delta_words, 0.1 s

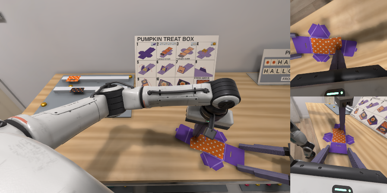R 345 481 201, -73 53 43, 51 0 86, 75. L 205 474 295, 5 98 19, -96 0 27, 0. Base. Head 31 43. Camera 499, 0 68 73, 100 0 0

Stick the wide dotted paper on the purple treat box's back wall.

R right 0 tipaway 0 close 5 L right 1 cw 3 B500500500 E500500
